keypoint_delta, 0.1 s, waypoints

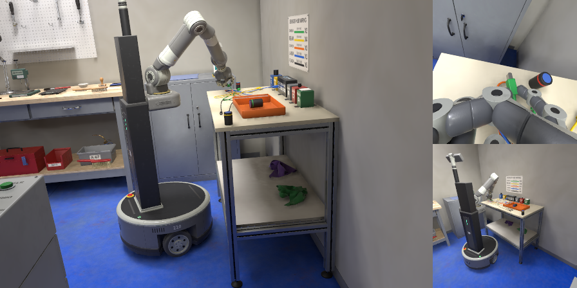R 40 367 2529, 13 71 69, 96 -26 9, 7, tips 0 1 165, 30 -52 60, 0 31 182, -30 -53 59. Base. Camera 1274, -2 30 95, 100 8 0

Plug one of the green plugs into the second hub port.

R501504497473493505459498510t500509493i500501498m500477493r500501498 B500500500
